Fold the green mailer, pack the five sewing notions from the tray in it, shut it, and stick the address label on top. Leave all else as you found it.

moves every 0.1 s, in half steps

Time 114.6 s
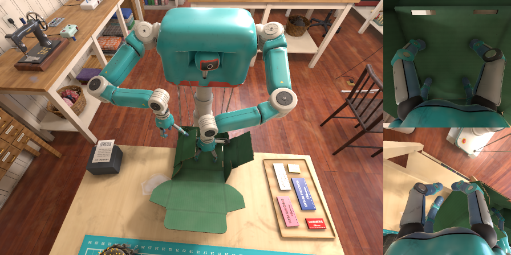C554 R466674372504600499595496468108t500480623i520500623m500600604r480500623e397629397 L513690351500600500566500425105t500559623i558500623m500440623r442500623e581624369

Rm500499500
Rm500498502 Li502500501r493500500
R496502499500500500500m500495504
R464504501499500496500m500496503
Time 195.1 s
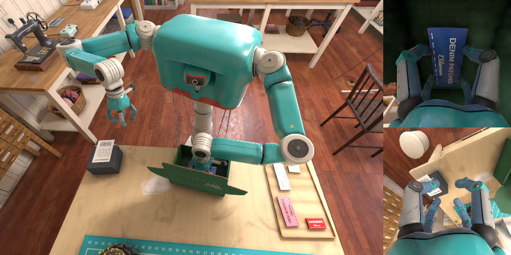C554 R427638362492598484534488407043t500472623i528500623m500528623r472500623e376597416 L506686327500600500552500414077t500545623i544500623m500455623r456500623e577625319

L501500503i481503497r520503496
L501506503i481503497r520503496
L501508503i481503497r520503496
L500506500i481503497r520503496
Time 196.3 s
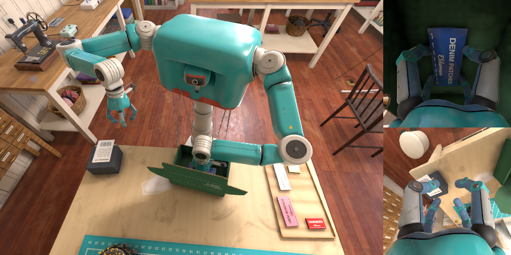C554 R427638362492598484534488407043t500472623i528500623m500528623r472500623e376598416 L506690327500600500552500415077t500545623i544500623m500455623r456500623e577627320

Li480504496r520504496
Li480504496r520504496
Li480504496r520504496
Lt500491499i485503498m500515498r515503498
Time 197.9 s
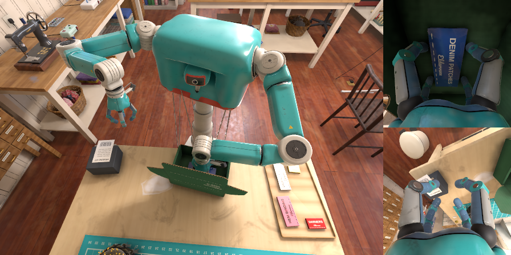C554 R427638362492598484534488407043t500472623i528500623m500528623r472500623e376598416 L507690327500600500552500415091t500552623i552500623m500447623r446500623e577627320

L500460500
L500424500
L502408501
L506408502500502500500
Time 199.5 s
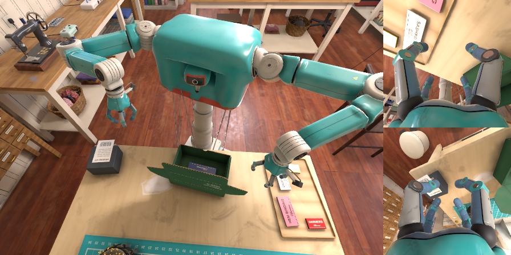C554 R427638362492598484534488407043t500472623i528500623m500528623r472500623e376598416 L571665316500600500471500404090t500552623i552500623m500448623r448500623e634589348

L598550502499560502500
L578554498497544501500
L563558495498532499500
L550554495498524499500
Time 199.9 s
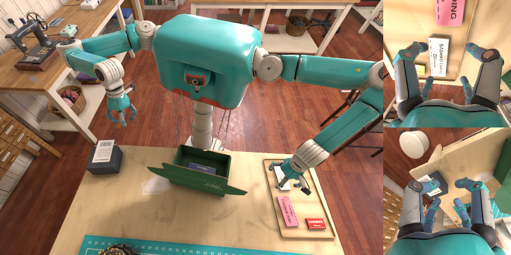C554 R427638362492598484534488407043t500472623i528500623m500528623r472500623e376598416 L592679316500600500434500425090t500552623i552500623m500448623r448500623e637585355

L530532497500514500500
L511508499
hold
hold
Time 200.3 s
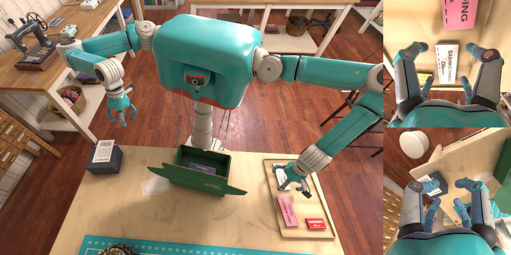C554 R427638362492598484534488407043t500472623i528500623m500528623r472500623e376598416 L596683315500600501429500430090t500552623i552500623m500448623r448500623e637586355

hold
hold
L498508499
L495518496
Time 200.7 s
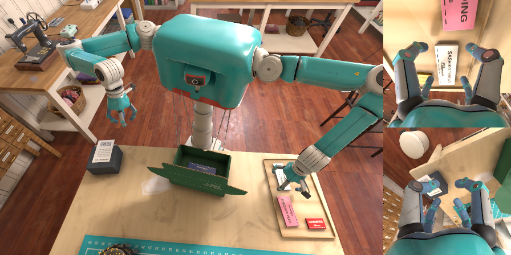C554 R427638362492598484534488407043t500472623i528500623m500528623r472500623e376597416 L595685315500600500429500430090t500552623i552500623m500448623r448500623e637587354

L497520497500502500500
L500514500
L499512502
L499510502
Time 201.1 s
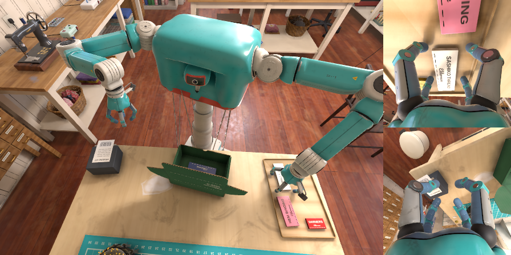C554 R427638362492598484534488407043t500472623i528500623m500528623r472500623e376597416 L595689315500600500428500430090t500552623i552500623m500448623r448500623e637591353

hold
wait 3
Lt500497500i496500500m500504500r504500500
Lt500496500i495500500m500505500r505500500
Lm500505500r505500500
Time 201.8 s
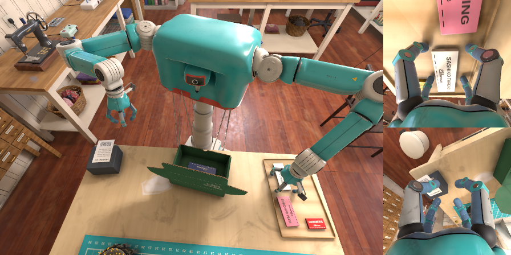C554 R427638362492598484534488407043t500472623i528500623m500528623r472500623e376598416 L595689314500600500428500430086t500549623i551500623m500450623r450500623e637591352

Lt500498500i495500500m500505500r505500500
Lt500498500i495500500m500505500r505500500
Li495500500m500505500r505500500
Lt500497500i495500500m500505500r505500500
Lt500495500i495500500m500505500r505500500
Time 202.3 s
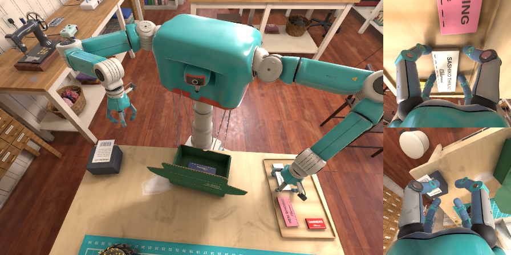C554 R427638362492598484534488407043t500472623i528500623m500528623r472500623e376598416 L595689314500600500428500430075t500546623i545500623m500457623r458500623e637591352

Lt500495500i495500500m500505500r505500500
Lt500495500i495500500m500505500r505500500
Lt500495500i495500500m500505500r505500500
Lt500495500i495500500m500500499r499500500
Lt500495500i495500500m500499500r499500500
Lt500498500i497500500m500504499r504500499
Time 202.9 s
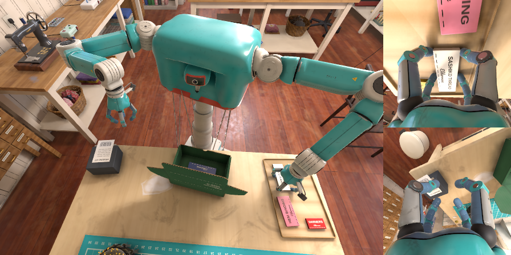C554 R427638362492598484534488407043t500472623i528500623m500528623r472500623e376598416 L595689314500600500428500430064t500538623i540500623m500460623r461500623e637591352

Lt500494498i489500498m500514497r514500497
Lt500488497i481500496m500522495r520500495
Lt500486496i478500495m500523494r521500495
L502498501i481500495
Li484500496r520500495
Lm500520495
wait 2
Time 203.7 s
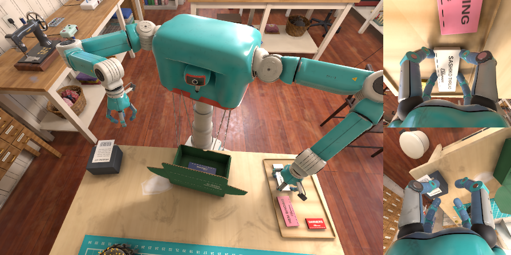C554 R427638362492598484534488407043t500472623i528500623m500528623r472500623e376597416 L595689315500600500428500430059t500536622i536500622m500464623r463500623e637591352

hold
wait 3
L500470500500498500500
L496442501500494500500
L470426501500476500500
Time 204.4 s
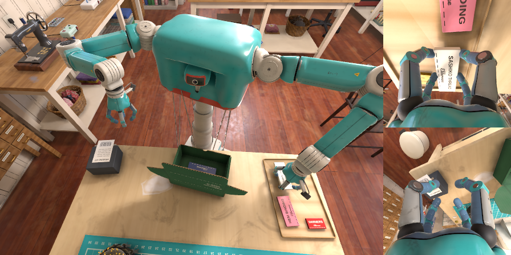C554 R427638362492598484534488407043t500472623i528500623m500528623r472500623e376598416 L595684314500600500430500429060t500537622i537500623m500464623r463500623e637587354

L443426501500454500500
L425432499500436500500
L414438500502428501500e479512466
L410440501503426499500e476524457
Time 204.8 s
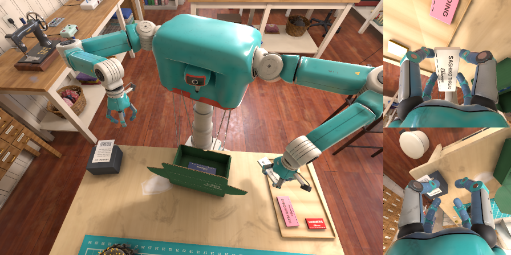C554 R427638362492598484534488407043t500472623i528500623m500528623r472500623e376598416 L577668314500600500473500404059t500537622i537500623m500464623r463500623e635587351

L406442504501428498500e470530451
L400458512501436498500
L390472516500446500500
L386486521500458500500
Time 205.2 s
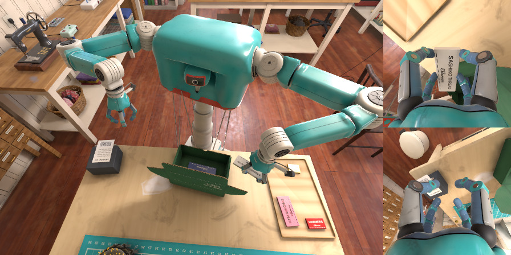C554 R427638362492598484534488407043t500472623i528500623m500528623r472500623e376598416 L558661316500600500513500401059t500537622i537500623m500464623r463500623e625596337

L387496525500466500500
L388500528500468500500
L389500526500470500500
L391500526500470500500
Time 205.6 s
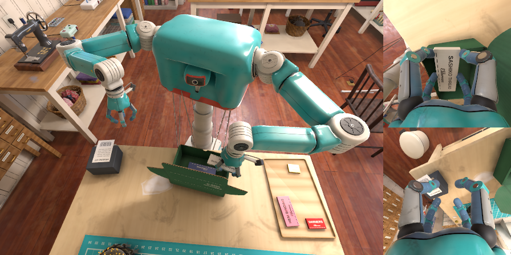C554 R427638362492598484534488407043t500472623i528500623m500528623r472500623e376598416 L530661322500600500540500408059t500537622i537500623m500464623r463500623e605607323

L395506526500472500500
L421528519500478500500
L450550513500486500500
L476562509e472534502
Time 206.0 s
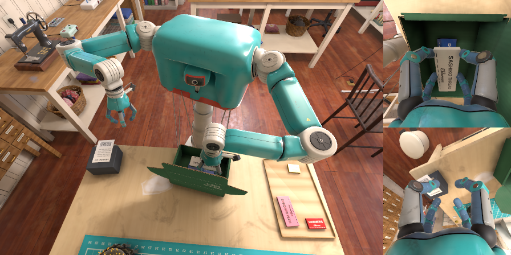C554 R427638362492598484534488407043t500472623i528500623m500528623r472500623e376598416 L514669325500600501552501415059t500537622i537500623m500464623r463500623e587615318

L490566505e490530505
L493566502
L494562505
L497536503
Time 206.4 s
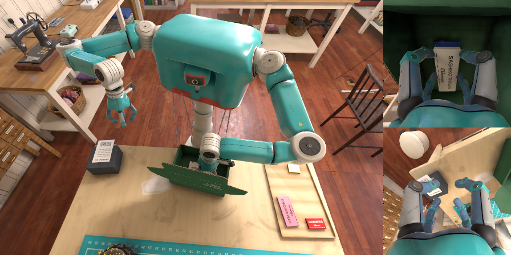C554 R427638362492598484534488407043t500472623i528500623m500528623r472500623e376597416 L513684326500600501552501415059t500537622i537500623m500464623r463500623e584622319

L499510502
Lm499520494
Lm499520494
Lm499520494
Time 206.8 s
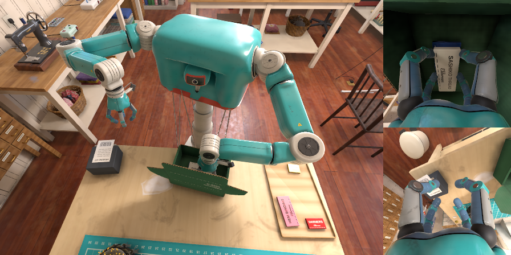C554 R427638362492598484534488407043t500472623i528500623m500528623r472500623e376597416 L513684325500600501552501415059t500537622i537500623m500464623r463500623e584623320

L502500501m499520494
L502506501m499519494
L501508503m499519494
L499508502m499519495
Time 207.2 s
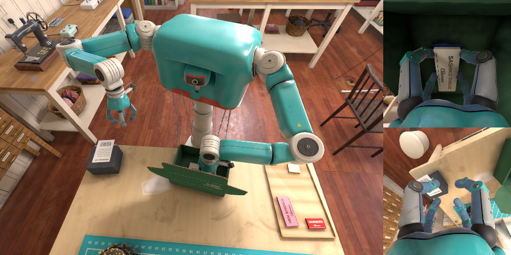C554 R427638362492598484534488407043t500472623i528500623m500528623r472500623e376597416 L513686325500600501552501415059t500537622i537500623m500464623r463500623e584624320

L499506502i483500495m499519495
L499506502m499519495
L502508501m499519495
L502508501498500499500m499519495
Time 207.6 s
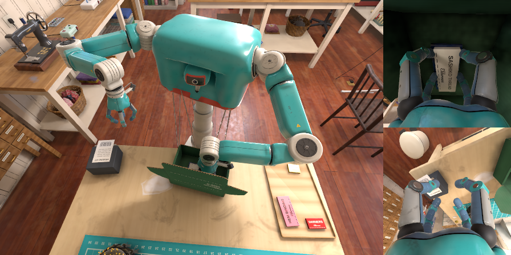C554 R427638362492598484534488407043t500472623i528500623m500528623r472500623e376597416 L513688325499600500552501415059t500537622i537500623m500464623r463500622e584625320

L501496503500500500500m499519494r519500495
L502496501m499519494
Lm499519494
Lm499519495
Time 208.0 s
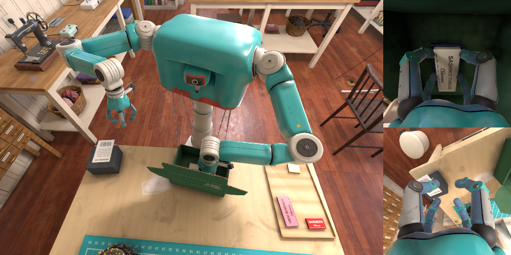C554 R427638362492598484534488407043t500472623i528500623m500528623r472500623e376597416 L513688325499600501552501415059t500537622i537500623m500464623r463500623e584625320

Lm498519495
Lm498519495
Lt500490498i487500497m499515497r514500497
Lt500497499i495500499m500505499r505500499
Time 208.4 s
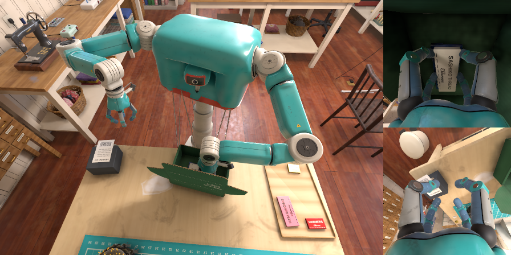C554 R427638362492598484534488407043t500472623i528500623m500528623r472500623e376597416 L513688325499600501552501415060t500537623i537500623m500463623r463500623e584625320

L502498501498500499500t500501500i501500500m500499500r499500500
Lt500502500i502500500m500498500r498500500
Lt500503500i503500500m500497500r497500500
Lt500504500i504500500m500497500r496500500
Lt500511500i511500500m500489500r489500500
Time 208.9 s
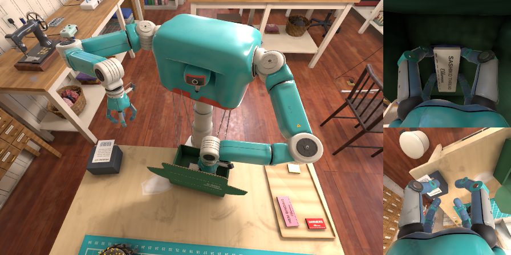C554 R427638362492598484534488407043t500472623i528500623m500528623r472500623e376597416 L513688325500600500552500415067t500541623i540500623m500460623r459500623e584625320

Lt500512500i512500500m500487500r488500500
Lt500507500i512500500m500487500r493500500
Lt500501500i506500500m500491499
Li500500501m500499500
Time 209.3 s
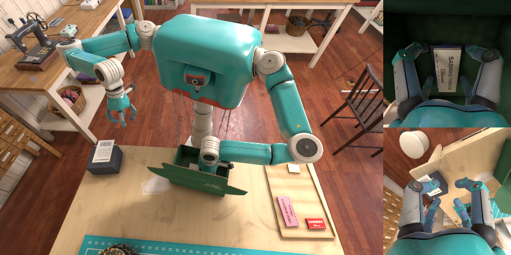C554 R427638362492598484534488407043t500472623i528500623m500528623r472500623e376597416 L513688325500600500552500415090t500551623i552500623m500447623r450500623e584625320

Li497500500m500503500
L499490502
L499458502i498500500
L499424502m500502500
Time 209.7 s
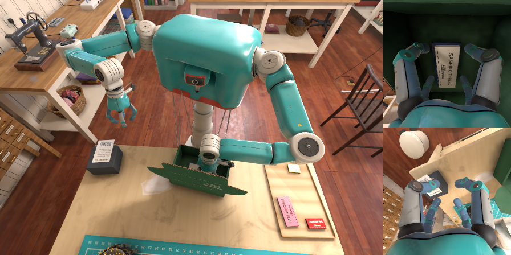C554 R427638362492598484534488407043t500472623i528500623m500528623r472500623e376597416 L513685325500600500552500415086t500549623i550500623m500449623r450500623e584624320

L501408503
L508408501501502498500
L540422494501512498500
L576440484502526501500
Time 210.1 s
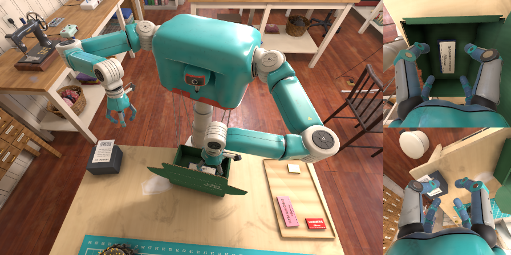C554 R426638362493598484534488407043t500472623i528500623m500528623r472500623e376597416 L518665324500600500546500411085t500549623i549500623m500450623r450500623e588614318

L607462479502536501500
L623482476500542500500
L630492474500546500500
L631494470502546501500
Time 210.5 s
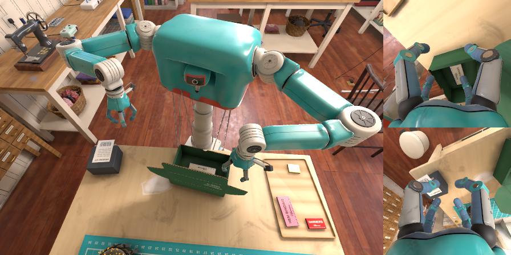C554 R427638362493598484534488407043t500472623i528500623m500528623r472500623e376597416 L545661319500600500516500401085t500549623i549500623m500451623r450500623e613604327

L624498460499548502500
L614506444499552502500
L600516423500556500500
L588526406498558499500
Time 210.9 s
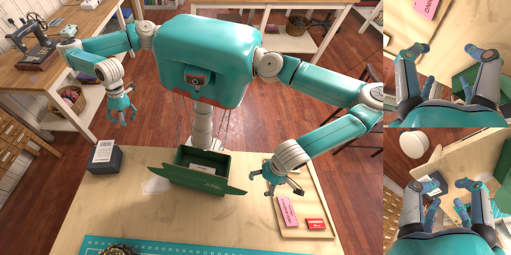C554 R427638362492598484534488407043t500472623i528500623m500528623r472500623e376597416 L569664305500600500477500403085t500549623i549500623m500451623r450500623e628595341

R500498500 L581532402498558499500e503502503
L578534407498554499500
L567542427498546499500
L560550450498536499500
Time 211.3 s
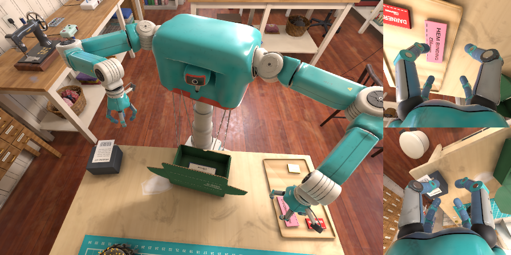C554 R427638362492598484534488407043t500472623i528500623m500528623r472500623e376597416 L583672288500600500447500416085t500549623i549500623m500451623r450500623e628597340

L551556466498528499500
L543552476498522499500
L527532488498514499500
hold
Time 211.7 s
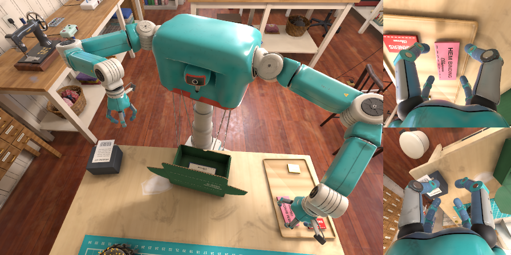C554 R427638362492598484534488407043t500472623i528500623m500528623r472500623e376597416 L593683282501600500433500426085t500549623i549500623m500451623r450500623e627603339

hold
L499496502
L500498500
L501508503
L503518503
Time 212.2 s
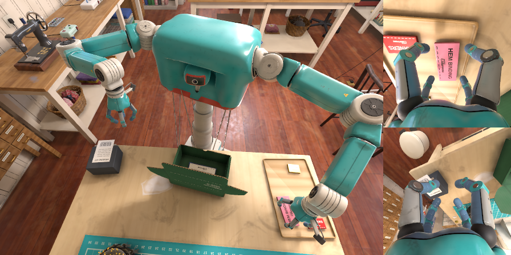C554 R427638362492598484534488407043t500472623i528500623m500528623r472500623e376597416 L592684282501600499433500426085t500549623i549500623m500451623r450500623e627603339

L501518503
L501514503
L501512503
L499510502
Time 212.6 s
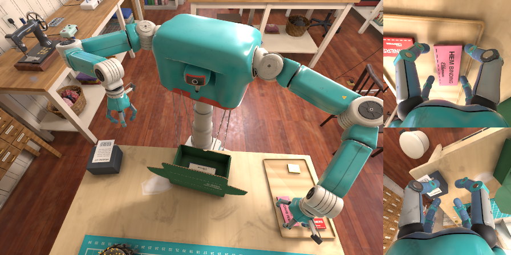C554 R427638362492598484534488407043t500472623i528500623m500528623r472500623e376597416 L593688282501600499433500426085t500549623i549500623m500451623r450500623e627605339

L500504500
hold
hold
hold
Lt500496500i495500500m500506500r506500500
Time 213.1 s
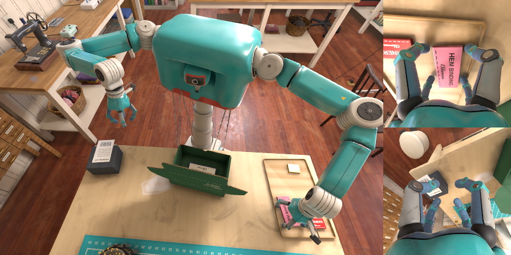C554 R427638362492598484534488407043t500472623i528500623m500528623r472500623e376597416 L593689282501600499433500426085t500549623i549500623m500451623r450500623e627606339

hold
Lt500496500i495500500
Lt500495500i495500500m500505500r505500500
Lt500495500i495500500m500505500r505500500
